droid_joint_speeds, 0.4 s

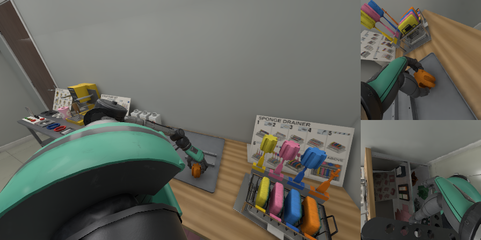R joints -50 -10 30 82 112 -61 -14, 73 -222 701, 55 83 -9, 57 -45 -69, 96, tips 15 -12 123, 21 106 124, 4 106 125, -13 107 122, -28 104 102. L joints 89 98 -123 96 139 -39 -90, 327 451 860, 4 -4 -100, -63 77 -5, 52, tips 15 -12 125, 24 -80 126, 6 -79 125, -10 -40 66, -21 -39 60. Torso joints 337. Base. Head 63 28. Camera 61 81 1421, 38 79 -49, 89 -45 -4

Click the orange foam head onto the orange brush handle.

[0.00, 0.00, 0.00, 0.00, 0.00, 0.00, 0.00, 0.00, 0.000, 0.000, 0.000, 0.000, 0.000, 0.000, 0.000, 0.000, 0.000, 0.000, 0.000, 0.000, 0.000, 0.000, 0.000, 0.00, 0.00, 0.00, 0.00, 0.00, 0.00, 0.00, 0.72, 0.001, -0.009, -0.002, -0.001, 0.020, -0.001, 0.000, 0.006, -0.001, 0.000, 0.000, 0.000, 0.000, 0.000, 0.000, 0.000, 0.000, 0.000, 0.000, 0.00, 0.00]
